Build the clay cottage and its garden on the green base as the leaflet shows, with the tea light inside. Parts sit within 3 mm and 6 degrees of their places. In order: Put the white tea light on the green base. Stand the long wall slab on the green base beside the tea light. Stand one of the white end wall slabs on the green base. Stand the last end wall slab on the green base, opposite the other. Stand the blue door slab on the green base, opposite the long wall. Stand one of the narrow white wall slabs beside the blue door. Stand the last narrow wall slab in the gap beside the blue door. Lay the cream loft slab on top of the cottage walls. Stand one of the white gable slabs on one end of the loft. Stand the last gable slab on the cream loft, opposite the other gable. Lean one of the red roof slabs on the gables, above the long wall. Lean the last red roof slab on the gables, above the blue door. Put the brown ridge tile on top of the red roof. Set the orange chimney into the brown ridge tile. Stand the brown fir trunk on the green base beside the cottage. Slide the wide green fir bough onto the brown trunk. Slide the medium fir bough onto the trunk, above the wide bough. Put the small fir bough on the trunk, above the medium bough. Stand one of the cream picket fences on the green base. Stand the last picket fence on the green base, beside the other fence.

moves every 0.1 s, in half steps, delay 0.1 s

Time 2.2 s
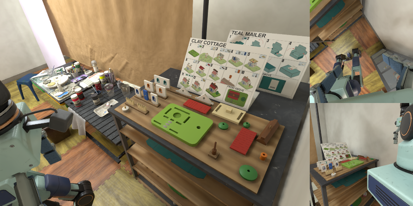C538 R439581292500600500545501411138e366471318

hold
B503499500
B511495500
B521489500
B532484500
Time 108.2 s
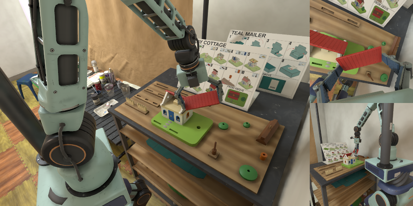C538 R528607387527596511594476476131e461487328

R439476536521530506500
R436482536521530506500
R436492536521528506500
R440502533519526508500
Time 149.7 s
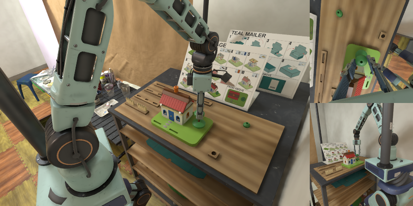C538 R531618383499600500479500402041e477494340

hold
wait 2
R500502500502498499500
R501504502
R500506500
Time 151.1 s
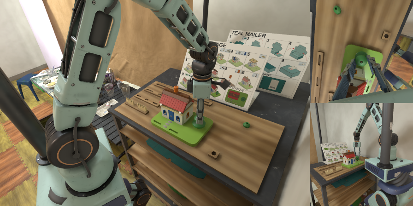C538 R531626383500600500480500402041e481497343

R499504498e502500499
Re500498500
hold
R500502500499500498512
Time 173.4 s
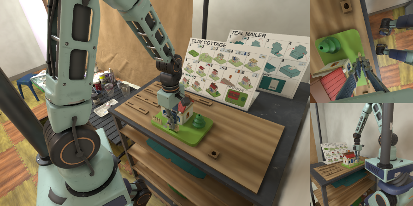C538 R503632381500600500433500426006e468491341

R500504500
R500508500
R500510500
R500510500
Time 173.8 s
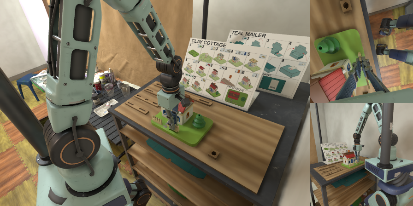C538 R503633381500600500433500426006e470492342

R500510500
R500510500
R500512500
R500512500
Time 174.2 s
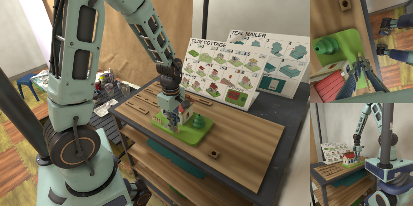C538 R503635381500600500433500426006e471493343

R500508500
R500504500
hold
hold
R500502500500500500512
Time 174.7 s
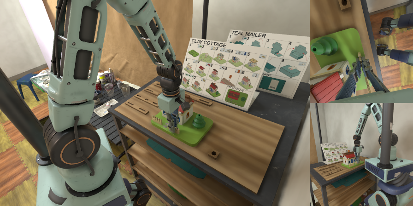C538 R503636380500600500433500426006e472493344

hold
hold
hold
R500484500
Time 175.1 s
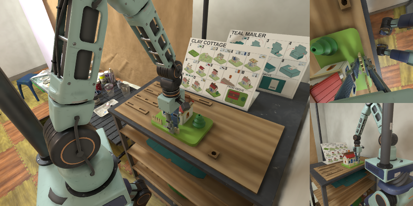C538 R503637380500600500433500426018e472493344

R500456500
R500428500
R500408500
R507406489
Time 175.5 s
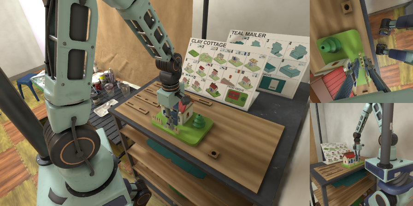C538 R503625381500600500433500426018e462488336

R517418473
R532438454498500501540
R547454431498500501540
R554468418500500500540
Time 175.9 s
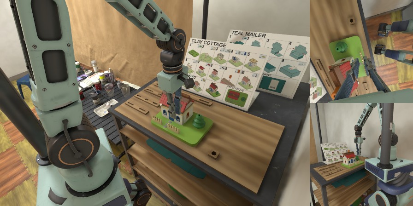C538 R509608371500600500433500425027e454485328

R556476414500500500533
R555482415
R557492415
R547510431
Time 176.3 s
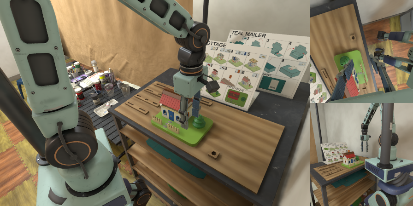C538 R520604355500600501433501425060e455485324

R527530457
R514532479
hold
R500504500
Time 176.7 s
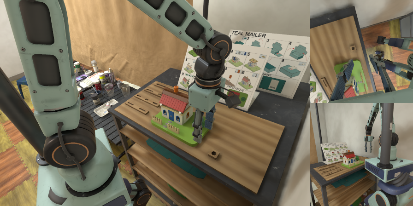C538 R526609346499600501433500425060e459486325

R498500501
hold
hold
hold
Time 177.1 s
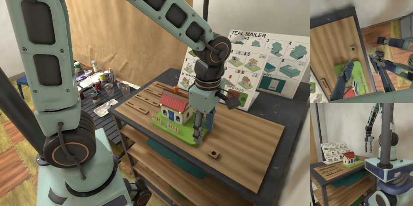C538 R526609347500600500433500425060e459486325

hold
hold
hold
hold
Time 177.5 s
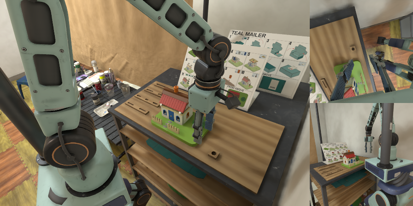C538 R526609347500600500433500425060e459486325

hold
hold
hold
hold
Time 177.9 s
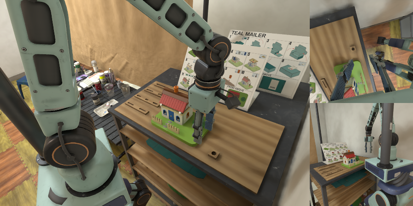C538 R526609347500600500433500425060e459486325

done
